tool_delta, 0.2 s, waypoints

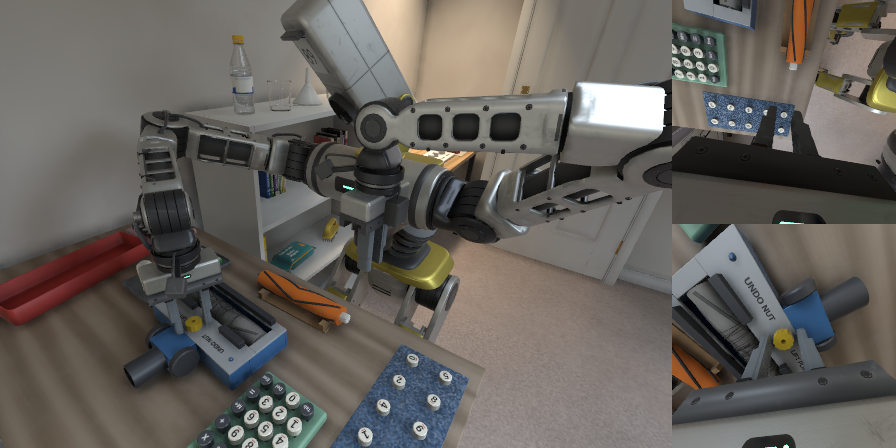R -236 426 434, 0 100 -1, -82 0 -57, 36. L 63 294 441, 0 100 0, 63 0 77, 22. Base. Camera 483, 1 47 88, 100 -3 0

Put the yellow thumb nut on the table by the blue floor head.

R501500500500500551500 L500500501 B500500500
